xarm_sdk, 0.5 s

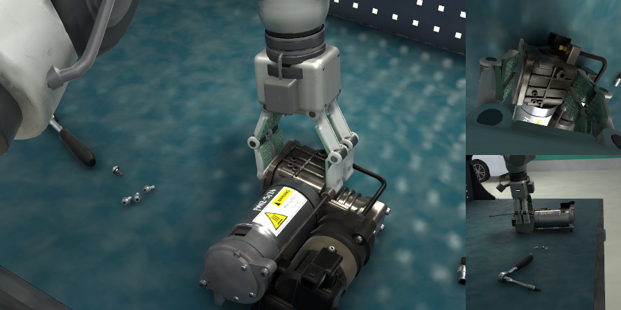R 695 501 66, 11 -16 -98, 74 -65 19, 76. Camera 475 -115 576, 17 78 -61, 98 -19 3
arm.set_servo_cartesian([694.8, 501.5, 66.4, 169.2, 2.7, 47.9])
arm.set_gripper_position(574)

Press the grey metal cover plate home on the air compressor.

arm.set_servo_cartesian([693.9, 500.6, 66.3, 169.1, 0.3, 47.4])
arm.set_gripper_position(606)
